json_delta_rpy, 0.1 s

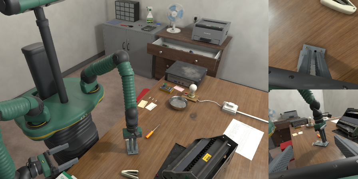R 343 -202 956, 24 96 -12, 97 -24 7, 110. L 493 115 789, 11 -11 -99, -70 -71 0, 13. Base. Camera 975 -482 1785, -50 64 -58, 79 61 -1

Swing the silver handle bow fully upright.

{"left": {"position": {"x": -2.1, "y": 2.0, "z": -0.5}, "rotation": {"roll": -2.8, "pitch": -3.1, "yaw": 0.6}, "grip": 0.43}}
